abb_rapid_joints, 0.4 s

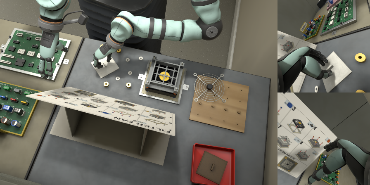R joints 122 25 -119 104 -126 59 -81, 462 15 244, 0 0 -100, 100 0 0, 81, tips 13 -10 103, 18 89 104, 3 90 105. L joints 15 34 -58 122 30 -80 61, 304 63 30, 0 1 -100, -84 55 0, 22, tips 13 -22 105, 20 -57 105, 5 -56 105. Torso joints 374. Base. Camera 719 399 933, -36 -16 -92, -41 91 0
T_ROB_R: MoveAbsJ [121.6,25.0,-118.8,104.0,-125.7,59.0,-80.8], vmax, fine, tool0;
T_ROB_R: g_MoveTo 80.6;
T_ROB_R: Set_thumb [12.6,-10.3,103.3];
T_ROB_R: Set_index [17.8,89.0,104.3];
T_ROB_R: Set_middle [3.4,89.6,105.3];
T_ROB_L: MoveAbsJ [15.2,34.4,-57.5,121.9,30.3,-79.9,60.7], vmax, fine, tool0;
T_ROB_L: g_MoveTo 21.6;
T_ROB_L: Set_thumb [12.6,-22.3,104.8];
T_ROB_L: Set_index [19.7,-56.6,105.2];
T_ROB_L: Set_middle [5.2,-56.5,104.9];
Set_torso [374.5];
Set_base [0.0,0.0,0.0];

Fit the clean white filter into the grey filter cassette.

T_ROB_L: MoveAbsJ [14.7,34.3,-58.2,120.2,28.5,-77.4,60.1], vmax, fine, tool0;
T_ROB_L: g_MoveTo 18.0;
T_ROB_L: Set_thumb [12.6,-26.3,103.8];
T_ROB_L: Set_index [19.7,-54.6,105.2];
T_ROB_L: Set_middle [5.2,-54.5,104.9];
Set_base [-0.1,-0.1,0.0];
